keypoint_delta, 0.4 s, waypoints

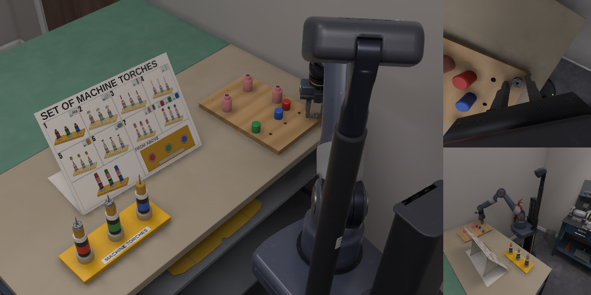R 296 1116 1381, 0 100 1, 100 1 -6, 35. Base. Camera 1147, 0 67 74, 100 0 0

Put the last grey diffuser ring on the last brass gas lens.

R500500500535500498465499501 B500500500
